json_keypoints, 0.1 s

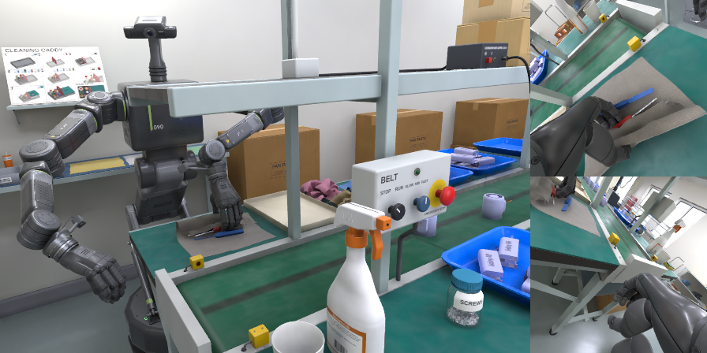R 626 -341 -27, 14 16 -98, 65 73 21, 26, tips 15 26 125, 21 67 125, 4 67 125, -13 68 121, -28 69 109. L 498 8 22, -21 0 -98, -98 0 21, 44, tips 15 -17 124, 21 -76 125, 4 -76 125, -13 -77 121, -28 -78 109. Base. Camera 1483 -398 461, -83 48 -27, 51 86 -5
{"right": {"points": [610.0, -360.4, 90.7, 611.5, -358.3, -31.5, 641.4, -324.4, -21.9], "thumb": [15.1, 25.9, 124.6], "index": [21.3, 67.1, 125.4], "middle": [4.0, 67.2, 125.0], "ring": [-12.7, 67.9, 121.5], "little": [-27.9, 69.5, 109.0]}, "left": {"points": [523.3, 7.5, 138.9, 467.2, 7.7, 28.2, 529.4, 7.7, 14.9], "thumb": [14.9, -17.3, 123.9], "index": [21.4, -75.6, 125.2], "middle": [4.2, -76.1, 125.4], "ring": [-12.8, -76.5, 121.2], "little": [-27.8, -78.3, 109.4]}, "base": [0.0, 0.0, 0.000]}

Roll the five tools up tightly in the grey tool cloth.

{"right": {"points": [610.0, -360.3, 90.7, 611.6, -358.1, -31.4, 641.2, -324.6, -21.8], "thumb": [15.0, 26.0, 124.6], "index": [21.4, 67.1, 125.4], "middle": [4.1, 66.7, 125.5], "ring": [-12.8, 68.1, 121.4], "little": [-27.6, 69.3, 109.0]}, "left": {"points": [523.2, 7.5, 138.7, 468.9, 7.7, 27.6, 527.6, 7.7, 15.1], "thumb": [14.9, -20.0, 123.6], "index": [21.8, -73.5, 125.6], "middle": [4.1, -76.7, 125.4], "ring": [-12.8, -76.6, 121.1], "little": [-27.7, -78.5, 109.4]}, "base": [0.0, -0.1, 0.000]}
